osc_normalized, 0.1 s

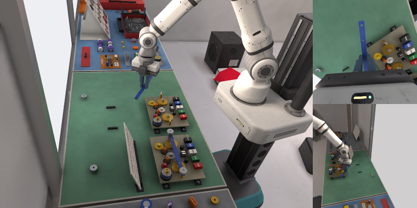R 502 -176 96, -1 0 -100, -76 65 1, 13. Base. Camera 852 659 730, -35 -69 -63, -92 37 10

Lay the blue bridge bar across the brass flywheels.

[-0.066, 0.131, 0.001, 0.002, -0.005, 0.143, 1.00, 0.000, 0.000, 0.000]
